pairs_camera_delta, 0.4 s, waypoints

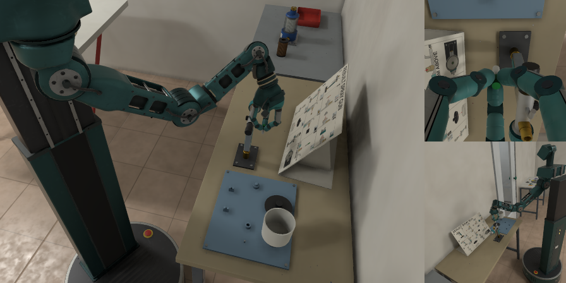R 170 -52 1078, -2 72 69, -71 -50 50, 5, tips 0 -10 153, 10 6 152, -9 5 152. Base. Camera 1735, 2 -71 -70

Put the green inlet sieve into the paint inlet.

position x=-6 y=-88 z=+38 rotation rx=+1.1 ry=-9.3 rz=-9.9 grip=-5 thumb thumb_x=+0 thumb_y=+6 thumb_z=-3 index index_x=-7 index_y=-4 index_z=-4 middle middle_x=+8 middle_y=-5 middle_z=-5 | base forward=+0 left=+0 turn_left=+0.0
